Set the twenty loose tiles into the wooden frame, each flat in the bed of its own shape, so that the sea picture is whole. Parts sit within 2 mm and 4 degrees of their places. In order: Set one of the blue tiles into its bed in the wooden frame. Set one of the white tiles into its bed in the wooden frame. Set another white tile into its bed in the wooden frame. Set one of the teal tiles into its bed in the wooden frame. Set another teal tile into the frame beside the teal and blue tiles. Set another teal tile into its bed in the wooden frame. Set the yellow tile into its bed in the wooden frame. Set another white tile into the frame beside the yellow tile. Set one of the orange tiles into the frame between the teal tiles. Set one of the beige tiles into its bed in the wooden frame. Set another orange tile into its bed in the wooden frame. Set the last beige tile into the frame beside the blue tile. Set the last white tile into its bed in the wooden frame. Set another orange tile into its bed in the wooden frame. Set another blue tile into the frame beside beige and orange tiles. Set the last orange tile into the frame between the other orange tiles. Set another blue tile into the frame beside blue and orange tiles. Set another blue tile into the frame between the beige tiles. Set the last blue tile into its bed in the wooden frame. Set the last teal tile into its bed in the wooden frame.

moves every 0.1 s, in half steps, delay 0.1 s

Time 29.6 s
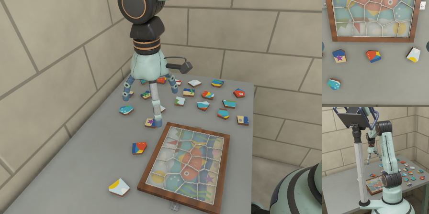C540 R489587357501600500424500435142t500418647i571541647m429541647e560485328

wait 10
B500498504
B499494515
B497488530
B496482543
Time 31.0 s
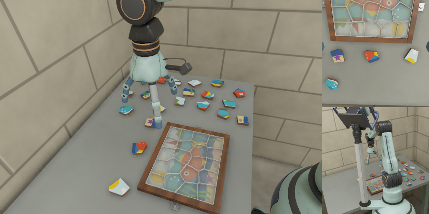C540 R489587353501600500427500431142t500418647i571541647m429541647e562485328

B496477555
B495474563
B495472570
B495471571
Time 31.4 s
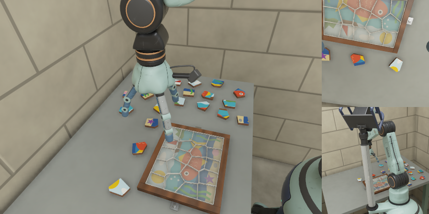C540 R493587340501600500441500419142t500418647i571541647m429541647e569485329

B495471572
B495473566
B496475560
B497479550
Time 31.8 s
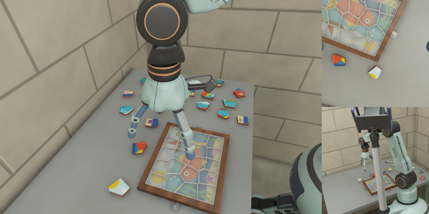C540 R500587327501600500459500409142t500418647i571541647m429541647e577485331

B497484539
B498491524
B499497510
hold
